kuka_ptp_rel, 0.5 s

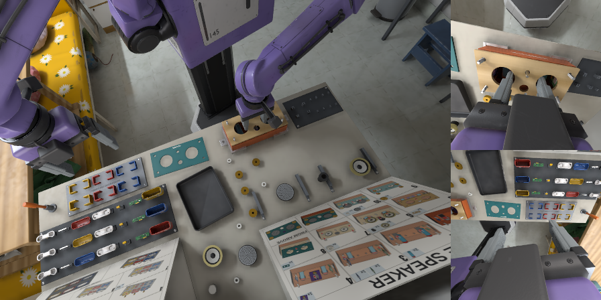R joints 161 -16 -59 110 52 -89 -38, 335 -483 286, 0 0 -100, 0 -100 0, 94. L joints 110 1 70 98 86 82 53, 376 -90 64, -1 0 -100, 21 98 0, 51. Torso joints 636. Base. Camera 643 -291 685, -36 11 -93, 54 83 -11

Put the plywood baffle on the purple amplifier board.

L: PTP_REL {A1 -0.39, A2 -0.15, A3 -0.26, A4 -0.10, A5 -0.24, A6 -0.34, A7 0.22}
L: GRIP(39.9)
